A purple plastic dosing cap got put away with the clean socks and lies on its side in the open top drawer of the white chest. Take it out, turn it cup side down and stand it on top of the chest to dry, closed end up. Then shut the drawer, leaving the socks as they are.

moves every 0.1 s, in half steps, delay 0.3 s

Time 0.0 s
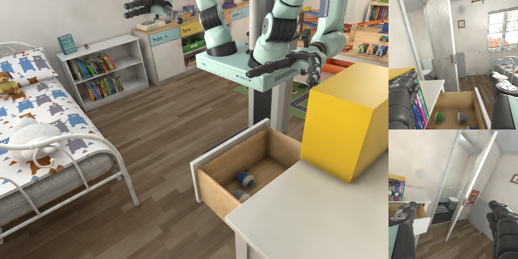C534 R459540493498507400404471499152t500408677i515590678m485590678e483479627 L550577414427507432432505573152t500592677i515409678m485409678e604488491

hold
L498506500501500496500t500496500i500504500m500504500
L498516500504500489500t500493500i500508500m500508500
L496526497508500483500t500490500i500510500m500510500
L496536497511500478500t500489500i500510500m500510500
L497542495513500474500t500491500i500510500m500510500
L497542495514498472500t500493500i500511500m500511500
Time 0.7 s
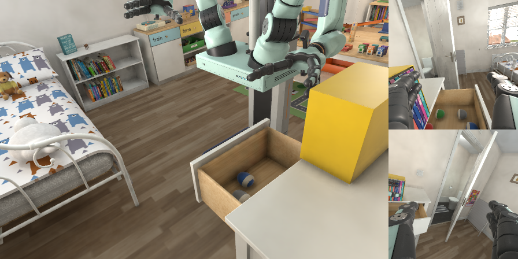C534 R459540493498507400404471499152t500408677i515590678m485590678e483479627 L549579414428512432432507573149t500587677i515416678m485416678e604487491

L495542495516498473500t500494500i500511500m500511500
L497544495516498473500t500494500i500511500m500511500
L497544495516500473500t500493500i500511500m500511500
L497544495517500475500t500493500i500511500m500511500
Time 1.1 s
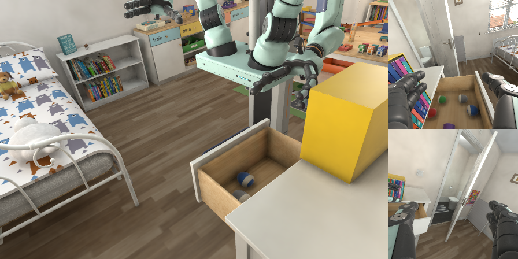C534 R459540493498507400404471499152t500408677i515590678m485590678e483479627 L548589413432531434434513574125t500575677i515428678m485428678e603486494

L497542495517498475500t500492500i500511500m500511500
L497542495517498475500t500492500i500511500m500511500
L495542493517498475500t500491500i500505500m500505500
L495544493519498475500t500491500i500505500m500505500
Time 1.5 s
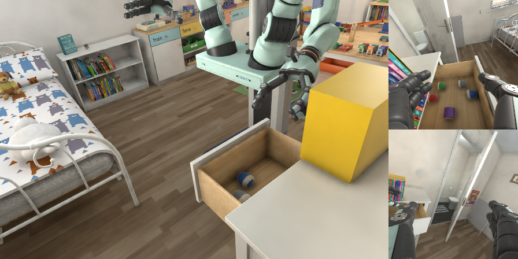C534 R459540493498507400404471499152t500408677i515590678m485590678e483479627 L548599412439551439437516576104t500567677i515442678m485442678e602485495

L497544493519496475500t500491500i500503500m500503500
L499542494517496475500t500491500
L497542493517496475500t500498499i500505499m500505499
L498542491519496475500i500501500m500501500
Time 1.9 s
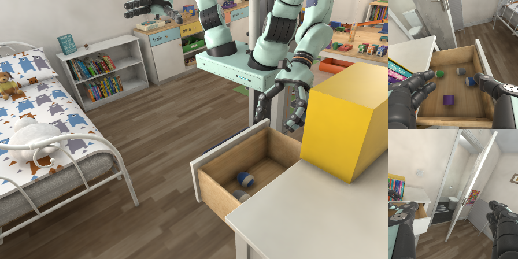C534 R459540493498507400404471499152t500408677i515590678m485590678e483479627 L547609411451568446438517577085t500557677i515449678m485449678e600486493

L498542491519496475500t500499500
L500540492517496475500t500497500
L497538493517496477500
L500540492517496477500
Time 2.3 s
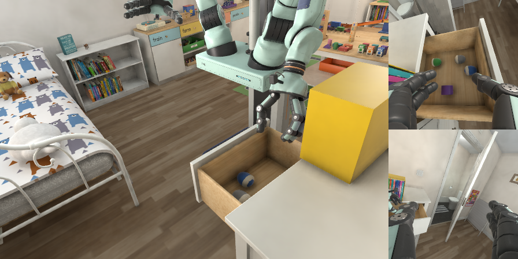C534 R459540493498507400404471499152t500408677i515590678m485590678e483479627 L547618410466582455439517578078t500553676i515453678m485453678e596488487

L500536492517496479500
L497528493514496482500
L498516498508498489500
L500506500
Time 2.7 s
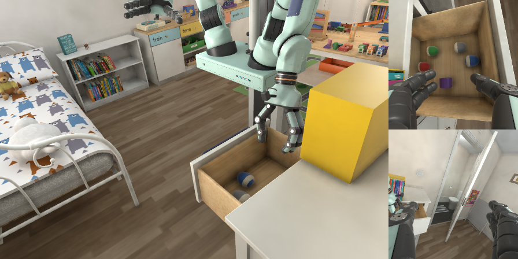C534 R459540493498507400404471500152t500408677i515590678m485590678e483479627 L547628408481592466440517578076t500550677i515452678m485452678e591493479

hold
hold
L500504500500500498500
L502518502
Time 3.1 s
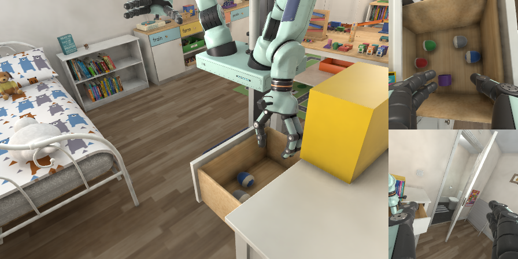C534 R459540493498507400404471499152t500408677i515590678m485590678e483479627 L547631408488595470440517578076t500550677i515452678m485452678e588496474

L505536503505500497500
L512554500507500495500
L519564496509498494500e478536459
L524566491508498489500e474540458
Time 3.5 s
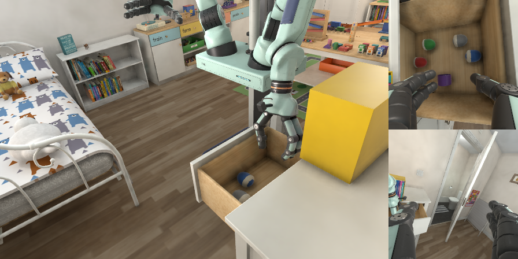C534 R459540493498507400404471499152t500408677i515590678m485590678e483479627 L548634408489595472441517579076t500550677i515452678m485452678e587498472

L529562486505498487500e473540462
L541554480503498486500e470536467
L544546474501496486500e471532472
L538538473498496489500e481530476
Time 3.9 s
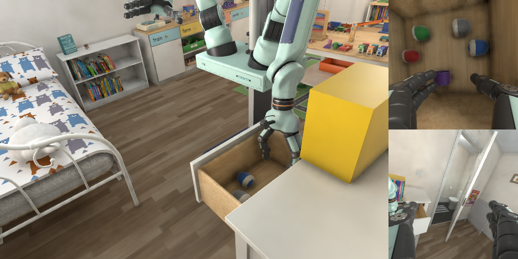C534 R459540493498507400404471499152t500408677i515590678m485590678e483479627 L552647407495597477441516579076t500550677i515452678m485452678e583504465

L527532477
L515526487498500498500
L504520493
L498512498
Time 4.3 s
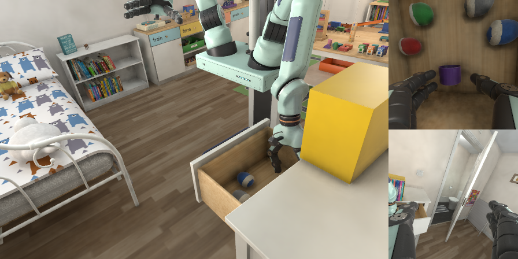C534 R459540493498507400404471499152t500408677i515590678m485590678e483479627 L561657402504597478440520578076t500550677i515452678m485452678e579512458

L498504500
hold
hold
Lt500498500i500502500m500502500
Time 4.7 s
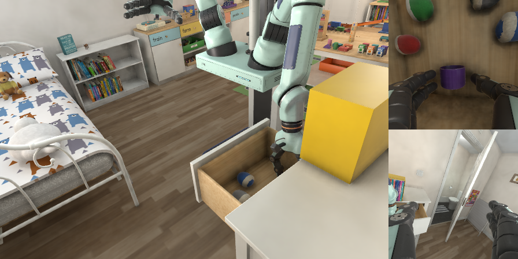C534 R458540493498507400404471499152t500408677i515590678m485590678e483479627 L562660400504597477441521578076t500550677i515452678m485452678e577515456

Lt500495500i500505500m500505500
hold
Lt500495500i500505500m500505500
Lt500495500i500505500m500505500
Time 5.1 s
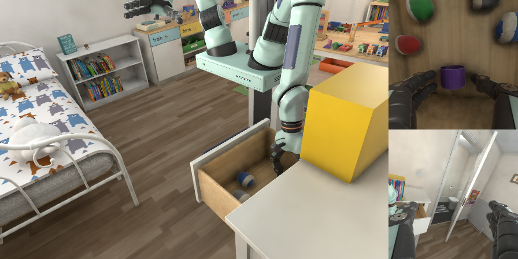C534 R459540493498507400404471499152t500408677i515590678m485590678e483479627 L562660400504597477441521578074t500549677i515453678m485453678e577515456

Lt500495500i500505500m500505500
Lt500495500i500505500m500505500
Lt500495500i500505500m500505500
Lt500495500i500505500m500505500
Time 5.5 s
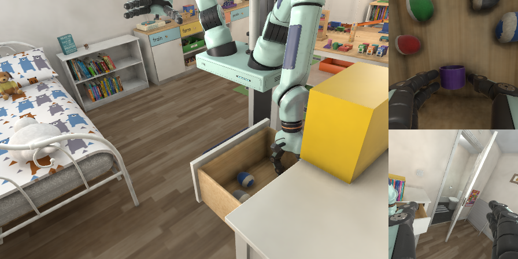C534 R459540493498507400404471499152t500408677i515590678m485590678e483479627 L562660400504597477441521578062t500543677i515458678m485458678e577515456

Lt500499500i500501500m500506500
Lt500498499i500502499m500502499
Lt500493499i500505499m500504499
Lt500488497i500508498m500506498
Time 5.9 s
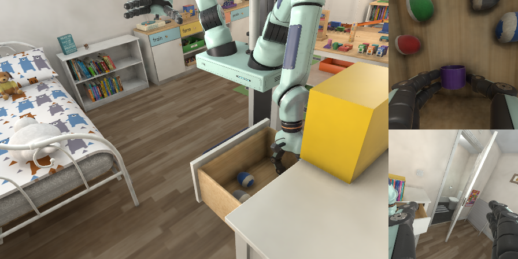C534 R459540493498507400404471499152t500408677i515590678m485590678e483479627 L562660400504597477441521578054t500539677i515462679m485463679e577515456

Lt500488497i500509498m500508498
L500498502t500488497i500510498m500509498
L495484505500500498500t500489498
L488472508499502496500
L471474512497510487500
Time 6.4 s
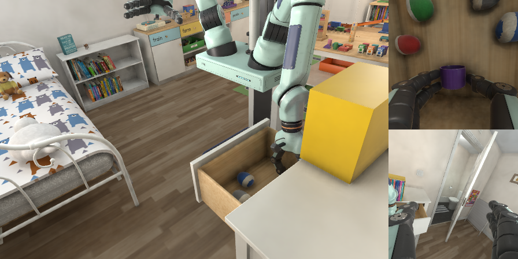C534 R459540493498507400404471499152t500408677i515590678m485590678e483479627 L562660400504597477441521578052t500538676i515463678m485464678e577515456

L456480514497516477500
L449482502496520471500
L455484491494522468500
L460482486494522468500
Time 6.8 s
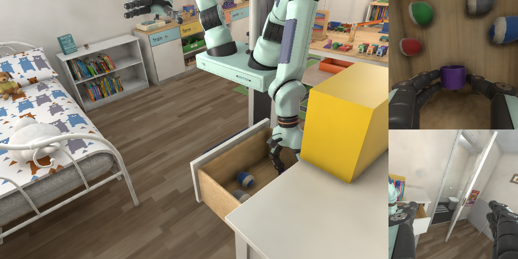C534 R459539493498507400404471499152t500408677i515590678m485590678e483479627 L559656402508597476444524579052t500538676i515463678m485464678e574512459

L460480484496522469500
L463470480494522468500
L468464479494522470500
L471454480496522471500
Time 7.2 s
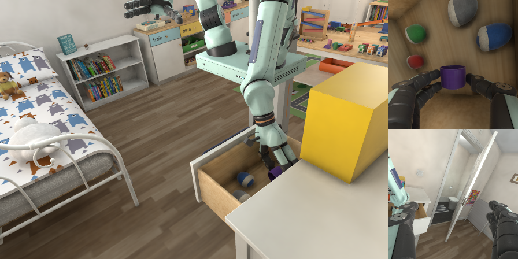C534 R459540493498507400404471499152t500408677i515590678m485590678e483479627 L550652401524592470464537585052t500538676i515463678m485464678e558513461

L473448480496520469500
L473444480494520468500
L475442481494522468500
L476438479494522468500
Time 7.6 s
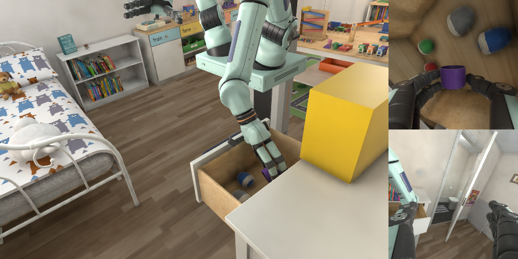C534 R459540493498507400404471499152t500408677i515590678m485590678e483479627 L543644396538584462487545588052t500538676i515463678m485464678e549514464

L478438477494520468500
L481438474494520468500
L486438471494522468500
L486440467494522468500
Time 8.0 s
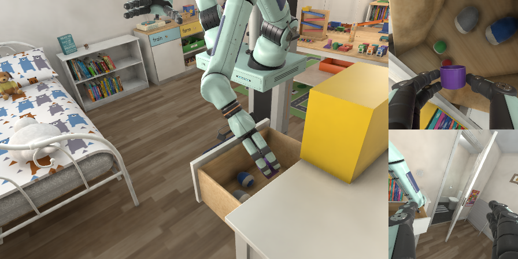C534 R459540493498507400404471499152t500408677i515590678m485590678e483479627 L537629391550571451515549586052t500538676i515463678m485464678e541513469

L489442465496520469500
L492446462496520469500
L497452456494522468500
L502460449494522468500
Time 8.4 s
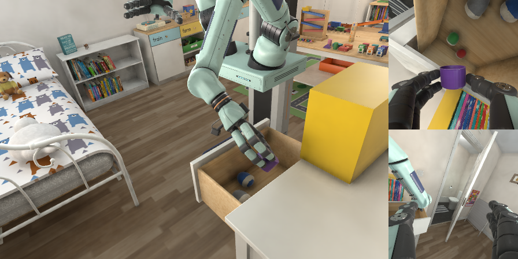C534 R459540493498507400404471499152t500408677i515590678m485590678e483479627 L535617385556559441537546581052t500538676i515463678m485464678e538513471

L505470444494520468500
L511480439494520468500
L513486435494522468500
L516490434494522470500
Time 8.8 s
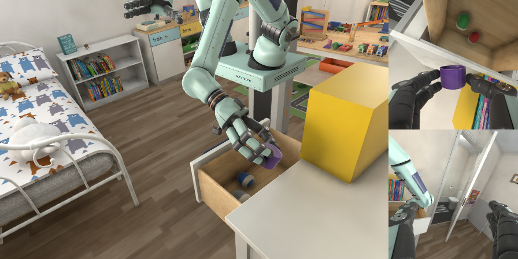C534 R459540493498507400404471499152t500408677i515590678m485590678e483479627 L534607376558544431558537572052t500538676i515463678m485464678e536514471

L518496432496522471500
L518502430496522469500
L518510430494522470500
L516530440495520474500
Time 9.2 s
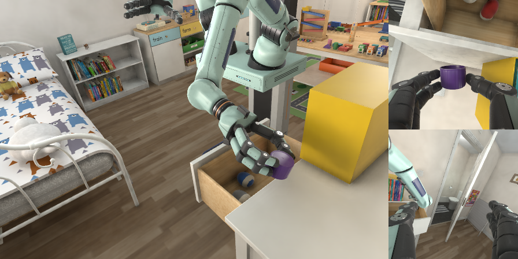C534 R459540493498507400404471499152t500408677i515590678m485590678e483479627 L536603362555528421576524561052t500538676i515463678m485464678e534520467

L516544450496516479500
L510544471498510487500
L504534491
L502518500
